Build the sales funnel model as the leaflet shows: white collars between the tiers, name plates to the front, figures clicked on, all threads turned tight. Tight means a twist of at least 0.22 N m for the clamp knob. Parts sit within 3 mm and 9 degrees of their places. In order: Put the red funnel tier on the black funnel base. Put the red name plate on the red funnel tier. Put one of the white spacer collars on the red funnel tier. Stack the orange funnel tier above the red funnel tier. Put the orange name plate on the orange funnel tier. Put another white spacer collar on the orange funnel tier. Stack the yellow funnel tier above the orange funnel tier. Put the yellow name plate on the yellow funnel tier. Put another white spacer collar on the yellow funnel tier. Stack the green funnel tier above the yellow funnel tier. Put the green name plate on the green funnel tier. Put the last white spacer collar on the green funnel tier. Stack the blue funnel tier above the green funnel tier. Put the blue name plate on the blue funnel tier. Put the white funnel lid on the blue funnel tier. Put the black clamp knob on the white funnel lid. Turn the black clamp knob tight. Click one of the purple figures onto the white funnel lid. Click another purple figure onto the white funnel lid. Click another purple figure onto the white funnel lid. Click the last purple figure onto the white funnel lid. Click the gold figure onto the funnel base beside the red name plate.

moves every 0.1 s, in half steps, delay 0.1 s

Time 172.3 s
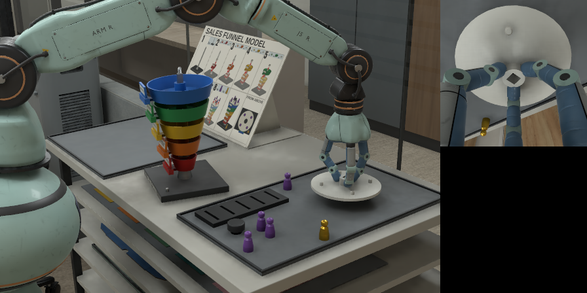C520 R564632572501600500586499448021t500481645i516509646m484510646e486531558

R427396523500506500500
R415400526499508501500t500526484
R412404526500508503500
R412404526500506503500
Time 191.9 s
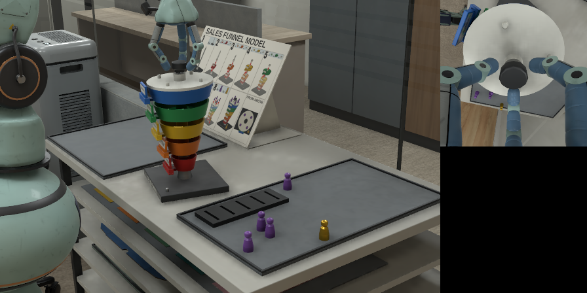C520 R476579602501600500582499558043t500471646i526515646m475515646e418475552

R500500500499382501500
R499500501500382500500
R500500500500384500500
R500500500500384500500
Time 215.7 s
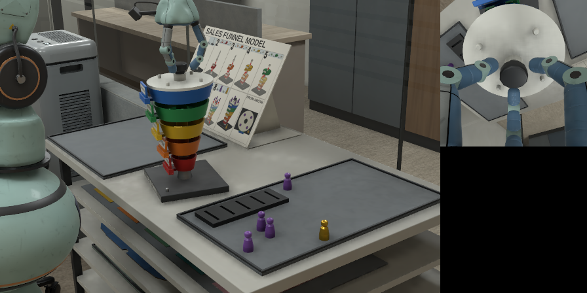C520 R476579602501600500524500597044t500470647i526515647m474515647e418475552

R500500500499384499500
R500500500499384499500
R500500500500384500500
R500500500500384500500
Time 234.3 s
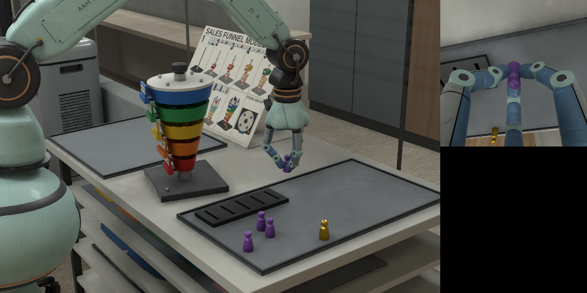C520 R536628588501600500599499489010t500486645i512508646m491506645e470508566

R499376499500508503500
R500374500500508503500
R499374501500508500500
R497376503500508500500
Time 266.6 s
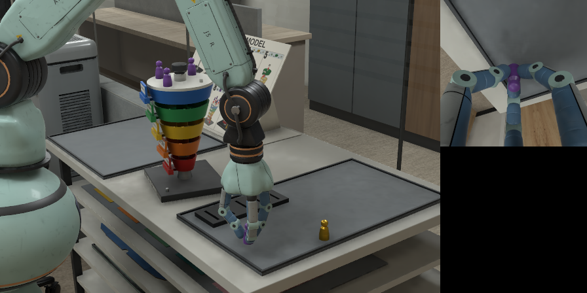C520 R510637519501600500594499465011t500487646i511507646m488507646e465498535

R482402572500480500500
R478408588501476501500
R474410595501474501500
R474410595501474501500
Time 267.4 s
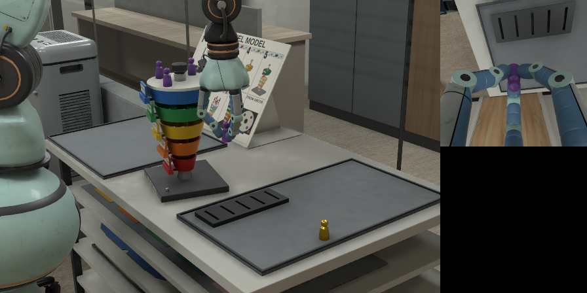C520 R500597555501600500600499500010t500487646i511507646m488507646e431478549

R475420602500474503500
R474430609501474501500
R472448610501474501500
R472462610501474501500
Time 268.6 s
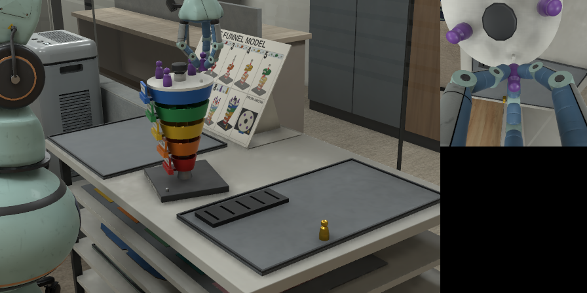C520 R490576595500600501595500532010t500487645i511507646m489507646e423476553

R490522507499498496500
R490524507499500496500
R496520504
R499516501
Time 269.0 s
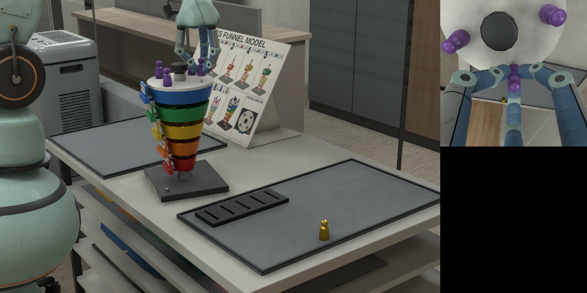C520 R488581596503600500595497532010t500487645i511507646m489507646e423477554

R500514500
R500514500
R500512500
hold
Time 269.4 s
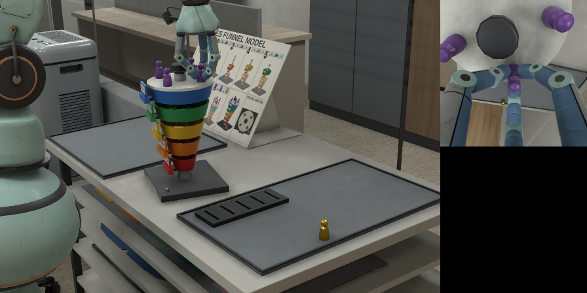C520 R488583596503600500595497532010t500487645i511507646m489507646e424477555

hold
R500502500
R500498500
R500496500
R500494500
hold
R499494501
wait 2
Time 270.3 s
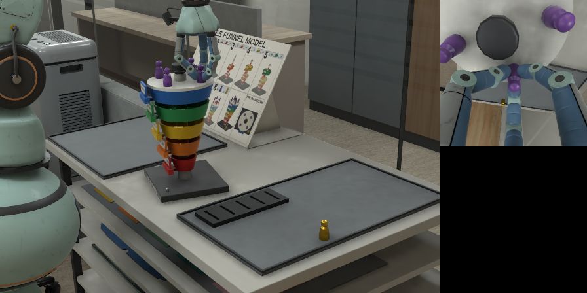C520 R488583596503600500595497532010t500487645i511507646m489507646e424477555

Rt500513493i481490488m520490488
R500494500t500501500i499500500m501500500
Rt500498500i502501500m498501500
Rt500496500i503502500m497502500
Rt500490499i509505499m491505499
Rt500489500i509505500m490505499
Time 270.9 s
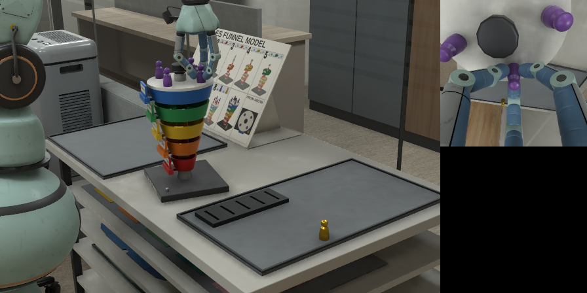C520 R488583596503600500595497532017t500484646i514509646m486509647e423477554

Rt500493501m493504500
Rt500497501i503501500m497501500
Ri501500500
hold
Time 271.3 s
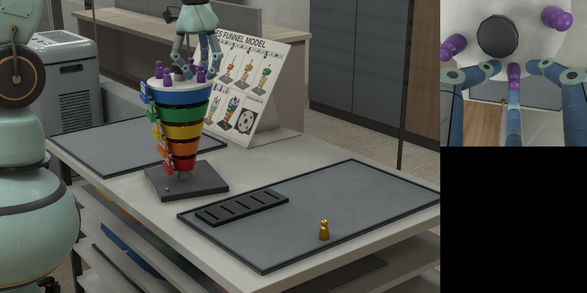C520 R488583596503600500595497532035t500475647i522513646m478513646e423477554

hold
R500474500
R504450496
R521448470503500497500
R541460442504498496500
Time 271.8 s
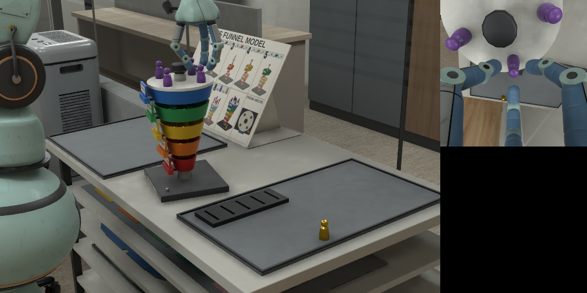C520 R490575594504600501595496532035t500475647i522513646m478513646e420476552

R559492420506498491500
R567524409507498490500
R566554410507496490500
R560574416507496490500
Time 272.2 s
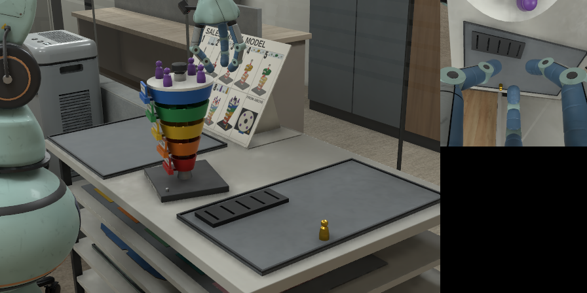C520 R504578576509599507593489534035t500475647i522513646m478513646e423476550

R557582419507496490500
R559582420506498489500
R559584420507498487500
R557586419507496487500
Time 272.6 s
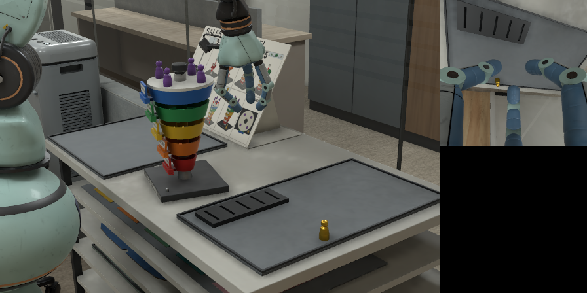C520 R517596559516598513591480535035t500475647i522513646m478513646e438481548

R557584419506496489500
R559584420506498489500
R559582420507498487500
R557582419507498487500
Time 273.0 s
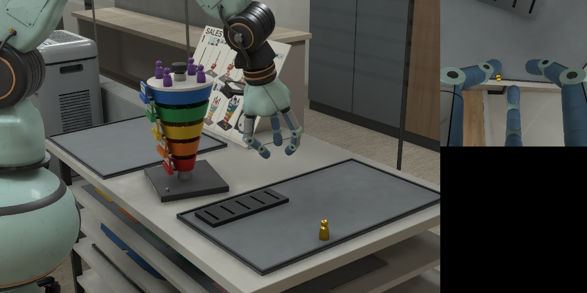C520 R530613542523595519589471536035t500475647i522513646m478513646e456490541

R556578420507498490500
R552572428506498491500
R542558443504498490500
R531540460
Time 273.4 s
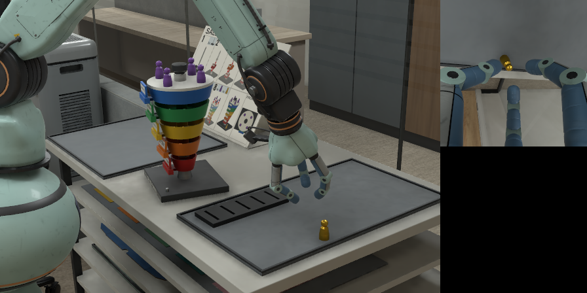C520 R541628527529593524586464536035t500475647i522513646m478513646e469503530

R515520479501500496500
hold
hold
hold
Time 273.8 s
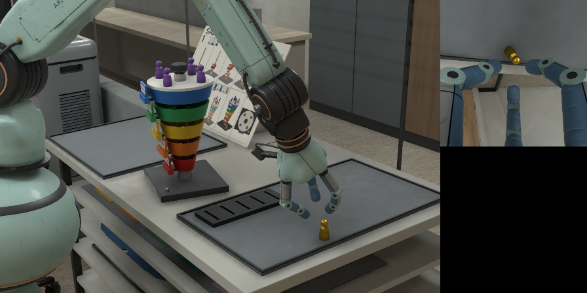C520 R543630524530592525585462536035t500475647i522513646m478513646e471506528

R513514510
R524528518
R521544518
R516552513
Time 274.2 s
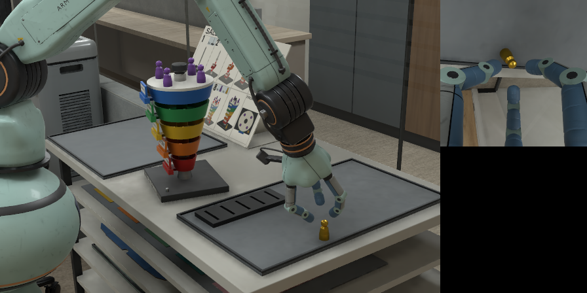C520 R546636527530592525585462536035t500475647i522513646m478513646e475510529

R506550506
R501540501
R500522500
R500508500
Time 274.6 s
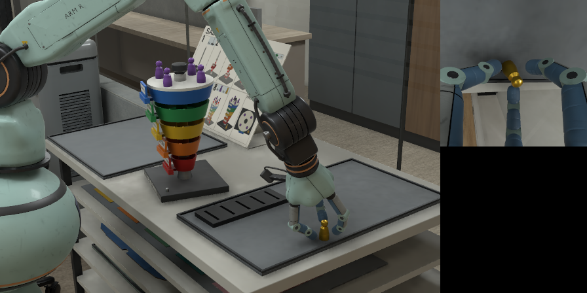C520 R547644527530592525585462536035t500475647i522513646m478513646e479516528

hold
hold
Rt500505500i496498500m504498500
hold
Rt500505500i496498500
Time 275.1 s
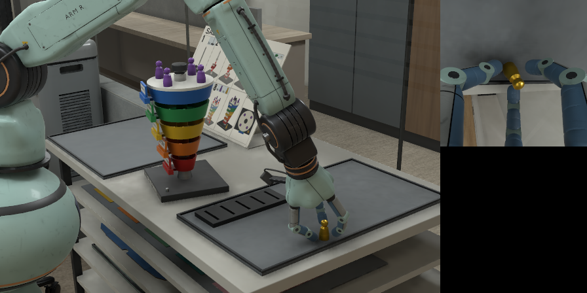C520 R547644527530592525585462536029t500478647i520512646m480511646e479516528

Rt500505500i496498500m504498500
Rt500505500i496498500m504498500
Rt500505500i496498500m504498500
Rt500505500i496497500m504498500
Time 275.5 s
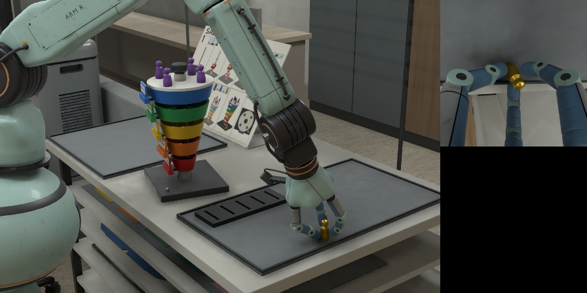C520 R547644527530592525585462536019t500484647i515509646m484509646e479516528

Rt500505500i496497500m504498500
Rt500505500i496497500m504498500
Rt500505497i493496496m506496496
Rt500515491i480488487m520488487
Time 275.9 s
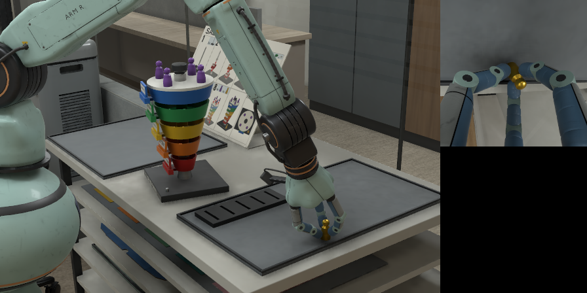C520 R547644527531592525585462536014t500487647i513508647m486509647e479516528

Rt500524483i469482474m531482475
Rt500527482i467482472m533482473
hold
Rt500525483
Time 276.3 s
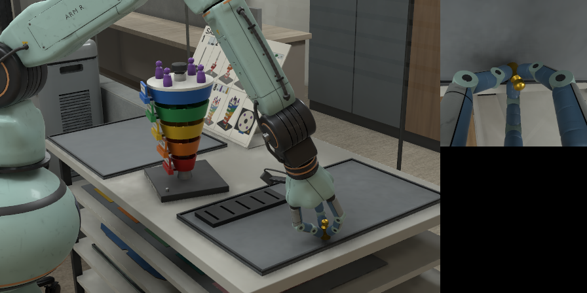C520 R547644527530592525585462536009t500490645i512507645m488507645e479516528

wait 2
R500476500
R496452504500496500500
R472440520496486501500
R442448539493474501500
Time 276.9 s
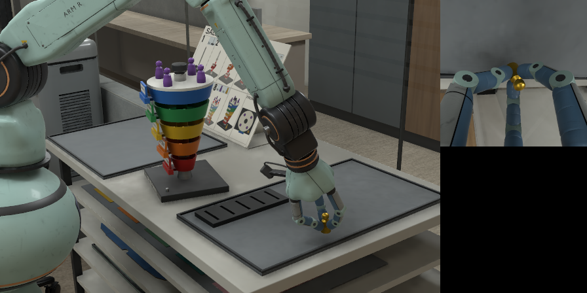C520 R546638528530592525584462538005t500493643i510505644m488505645e475510530

R420470556490462501500t500519487
R406492567489454503500
R400502570490450504500i469485474m533484473
R399504571493450504500
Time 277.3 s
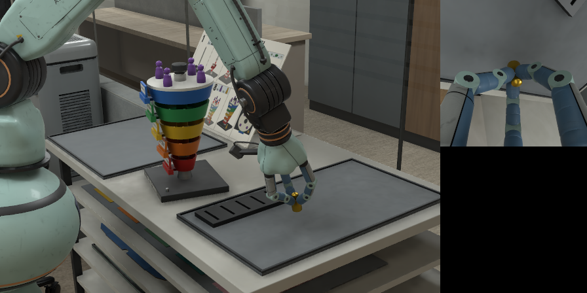C520 R528633540522594525570467563006t500493643i510505645m488506645e467500538

R397504570493450504500
R396504571494448503500
R399504571497450503500
R399506571499450504500
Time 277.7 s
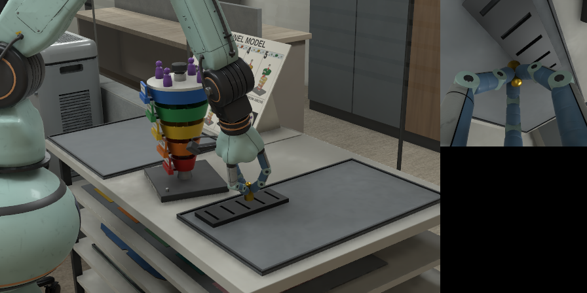C520 R506633556511596527542471586006t500493643i510505645m488506645e460494546

R399504571499448504500i468486474m533485473
R397504570500448503500
R404504566503452503500
R413504560503456503500
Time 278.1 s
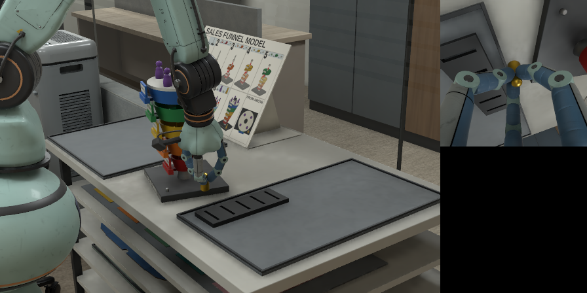C520 R483634571499596527508473596006t500493643i510506645m488506645e455491554

R430504549504466501500
R452502534504476501500
R476500516t500518488i468486474m534485472
R492500506501496501500
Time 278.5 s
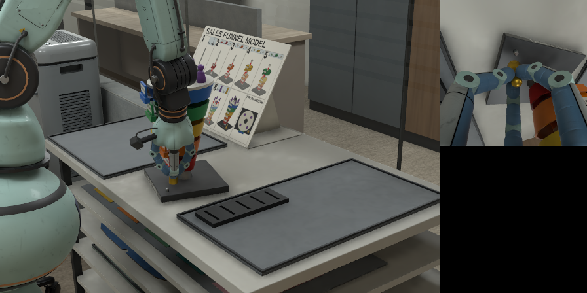C520 R470634580492596528486471595006t500493643i510506645m488506645e452490558

hold
hold
R497504500493500496500
R493506499486500492500
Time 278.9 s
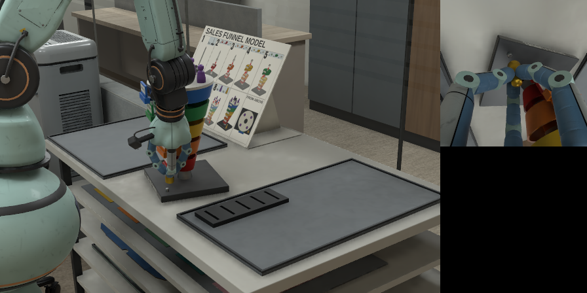C520 R470635580492596528485471595006t500493643i510506645m488506645e452490559

R492506500482502490500
R492506500482502490500t500517489i467487473m534485471
R493510501486500492500
R496514501491500494500
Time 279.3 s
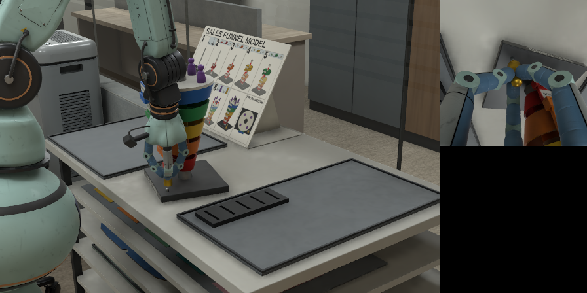C520 R468636580499599516484484598006t500493643i510506645m488506645e449490564

R499514499494500497500
R499512499
R500514500
R500512500
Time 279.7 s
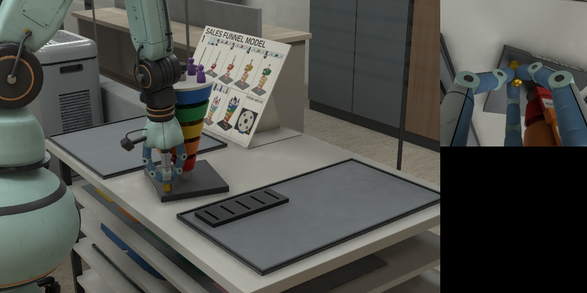C520 R467639580501599512484488598006t500493643i510506645m488506645e451492566

R500508500t500516490i468487474
hold
R503502500
R503498500
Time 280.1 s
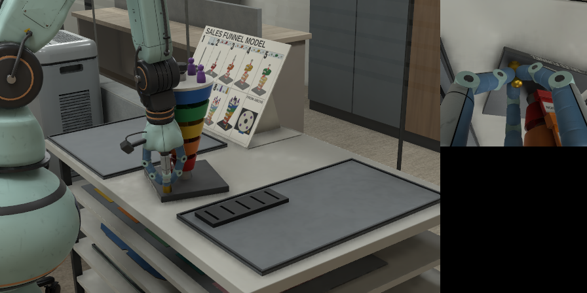C520 R467640580501599512484488598006t500493643i510506644m488507645e452492566

R501496501t500515491i468487474m535485470
R500494500i467487473
Rm536485469
hold
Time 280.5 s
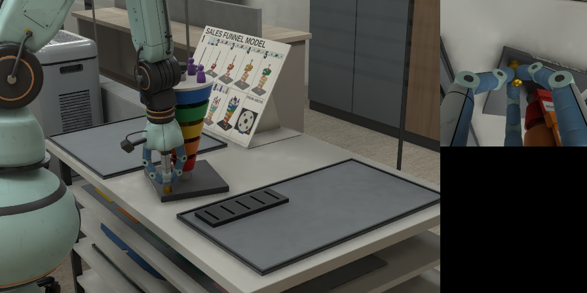C520 R467639580500599512484488598006t500493644i510506645m488507645e451492566

Ri466487472m536485468
hold
Rt500512494i473490481m529486478
Rt500504498i490496495m511496494
Rt500499500i501500500m499501500
Rt500497500i502502500m498502500
Rt500495500i504502500m496502500
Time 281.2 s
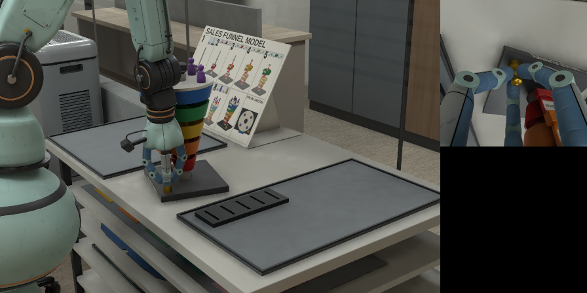C520 R468639580501599512484488598011t500490644i513507646m486508646e451492566

R500498500t500486501i509506500m491506500
Rt500486502i510506501
Ri507504501m495503501
hold
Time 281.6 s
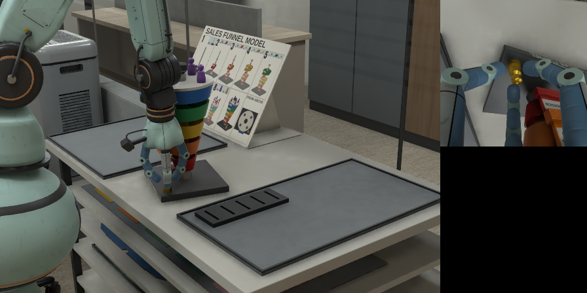C520 R468639580501599512484488598033t500477646i521512646m478513646e451491565

hold
hold
Rt500499500
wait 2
R499478496t500488500i511506500m489506500
R496454487t500476500i521512500m479512500
R493436465i520512500m480512500
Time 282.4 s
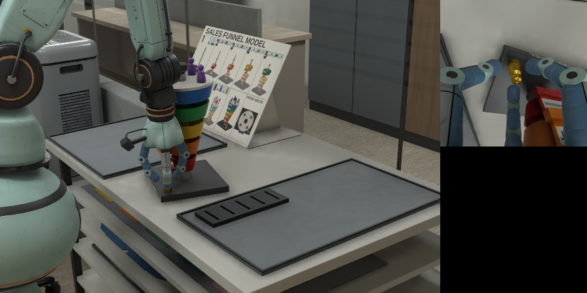C520 R468635579501599512484488598045t500469647i526515647m474515647e446488563

R494426446t500486500
R509418436
R524414433
R515408439
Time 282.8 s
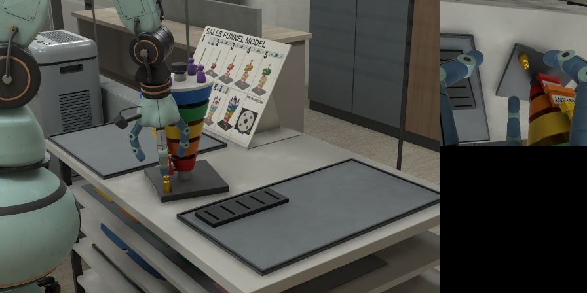C520 R468619568501599513484487598083t500451647i543525646m457525647e428477551

R493404448
R466408463
R450420479
R455440489
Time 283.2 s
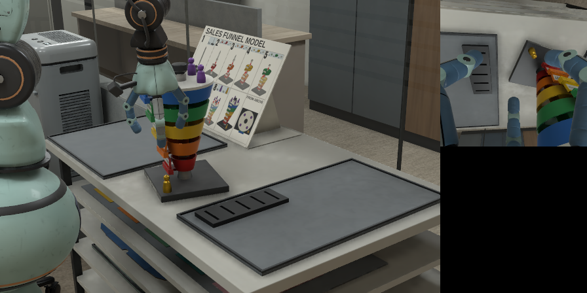C520 R465599558501599513484488598083t500450647i543525646m457525647e401473545

R469458492500500503500
R486478497
R497492500
hold
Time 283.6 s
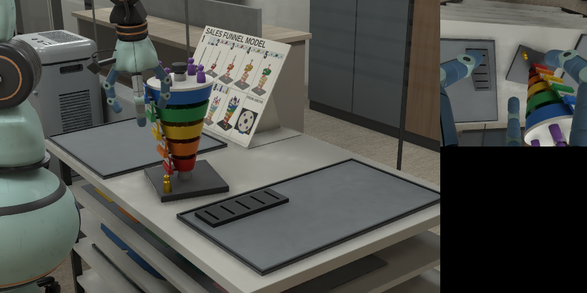C520 R459591557501599513484488598083t500450647i543525646m457525647e392473544

hold
hold
hold
hold
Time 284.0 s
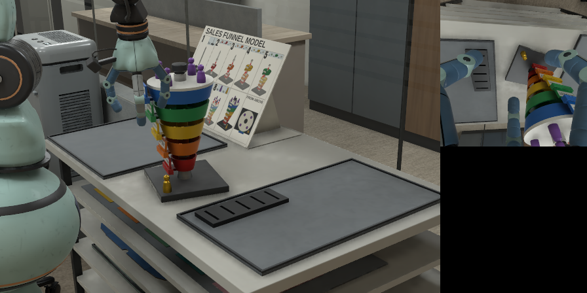C520 R459591557500599512484488598083t500450647i543525646m457525647e392473544

hold
hold
hold
hold
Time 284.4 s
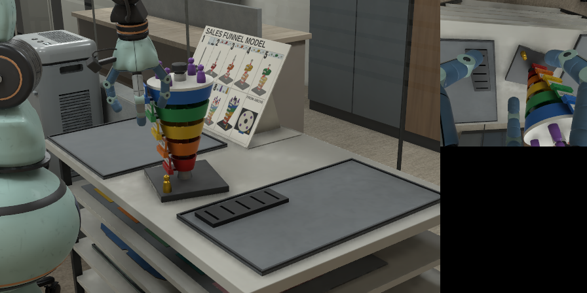C520 R459591557500599513484488598083t500450647i543525646m457525647e392473544

hold
hold
hold
hold
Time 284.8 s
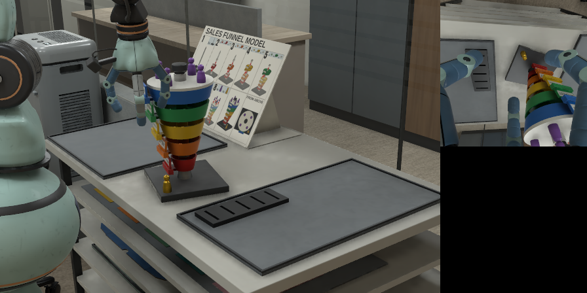C520 R459591557500599513484488598083t500450647i543525646m457525647e392473544

done
